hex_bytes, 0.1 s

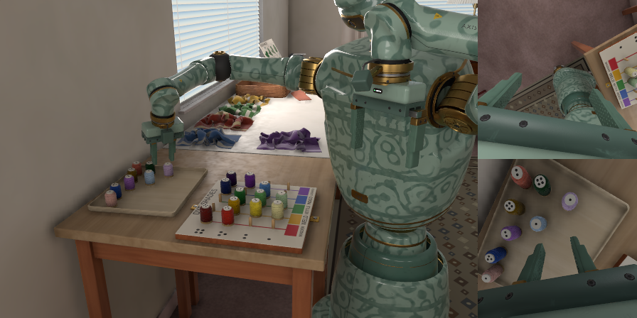R -239 428 1192, -13 97 23, 87 0 49, 42. L 240 248 696, 0 100 0, -51 0 86, 110. Base. Camera 524, -1 35 94, 100 3 0

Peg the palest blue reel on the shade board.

87C78C86B7F78148019DF800800800800800800000800800800
